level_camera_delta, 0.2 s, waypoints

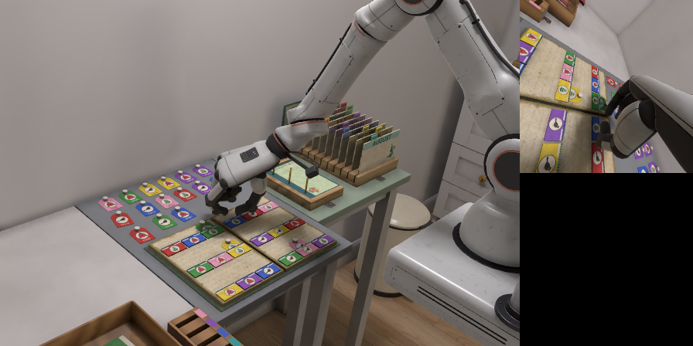R 4 787 1220, -15 98 14, -94 -9 -33, 5, tips 24 48 155, 25 85 157, 9 62 102, -14 57 93, -31 56 84. Base. Camera 825, 5 48 88, 100 -9 0

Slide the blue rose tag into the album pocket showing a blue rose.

R452499520500502501499t500500500i500500500m500500503r500500501l501499500 B500500500
